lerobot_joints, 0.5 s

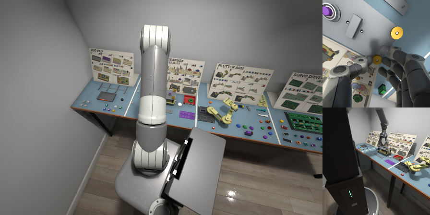R joints 68 45 5 91 -16 52 -121, 326 -541 115, 3 2 -100, 72 70 3, 20, tips 0 -20 175, 30 16 177, 0 23 179, -30 16 177. Torso joints 866. Base. Head -64 56. Camera -29 92 873, 25 -50 -83, -90 -44 0
{"j1.pos": 68.5, "j2.pos": 45.3, "j3.pos": 5.3, "j4.pos": 90.7, "j5.pos": -16.3, "j6.pos": 52.0, "j7.pos": -120.7, "grip.pos": 13, "thumb_x.pos": 0.0, "thumb_y.pos": -20.0, "thumb_z.pos": 175.2, "index_x.pos": 30.3, "index_y.pos": 16.3, "index_z.pos": 176.7, "middle_x.pos": 0.0, "middle_y.pos": 22.8, "middle_z.pos": 178.6, "ring_x.pos": -30.3, "ring_y.pos": 16.5, "ring_z.pos": 176.8, "t1.pos": 865.7, "forward.pos": 0.0, "left.pos": 0.0, "turn_left.pos": 0.0, "pan.pos": -64.0, "tilt.pos": 55.9}

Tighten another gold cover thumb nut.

{"j1.pos": 57.5, "j2.pos": 44.2, "j3.pos": -9.4, "j4.pos": 93.4, "j5.pos": -0.8, "j6.pos": 48.7, "j7.pos": -68.8, "grip.pos": 3, "thumb_x.pos": 0.0, "thumb_y.pos": -12.1, "thumb_z.pos": 172.3, "index_x.pos": 30.3, "index_y.pos": 15.3, "index_z.pos": 176.8, "middle_x.pos": 0.0, "middle_y.pos": 14.2, "middle_z.pos": 176.5, "ring_x.pos": -30.3, "ring_y.pos": 15.5, "ring_z.pos": 176.9, "t1.pos": 865.7, "forward.pos": 0.1, "left.pos": -0.2, "turn_left.pos": 0.0, "pan.pos": -64.0, "tilt.pos": 55.9}
